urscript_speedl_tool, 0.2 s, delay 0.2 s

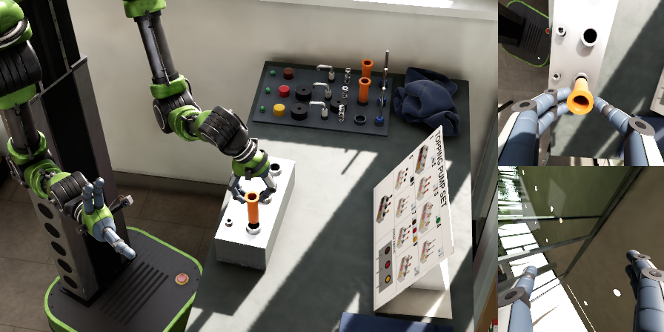R -294 1042 889, 43 -69 -57, -42 -72 56, 126, tips 0 -75 146, 12 74 147, -12 74 147. L -31 1325 1196, 0 100 0, 98 0 -18, 29, tips 0 24 144, 12 -22 146, -12 -22 146. Base. Camera 1551, -2 71 70, 100 3 0

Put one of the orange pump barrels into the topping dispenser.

speedl(in_tool([0.000, 0.000, 0.000, 0.00, 0.00, 0.00]), a=5) # right
rq_move(0) # right
set_thumb([0.000, 0.000, 0.000]) # right
set_index([0.000, 0.000, 0.000]) # right
set_middle([0.000, 0.000, 0.000]) # right
speedl(in_tool([-0.001, 0.003, 0.108, 0.02, 0.00, 0.00]), a=5) # left
rq_move(227) # left
set_thumb([0.000, 0.000, 0.000]) # left
set_index([0.000, 0.000, 0.000]) # left
set_middle([0.000, 0.000, 0.000]) # left
set_base([0.000, 0.000, 0.00])
